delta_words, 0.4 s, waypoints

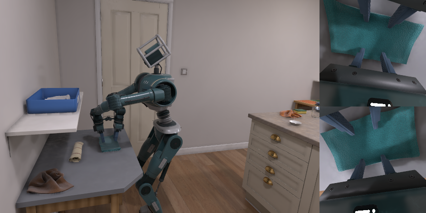R -304 625 1508, -18 98 -7, -30 2 95, 47. L -386 624 1477, 19 98 6, 31 -1 -95, 46. Base. Camera 1426, 1 24 97, 100 -4 0

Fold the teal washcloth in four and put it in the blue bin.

R left 4 down 19 away 2 tipaway 0 L left 3 down 19 away 3 tipaway 0 B500500500
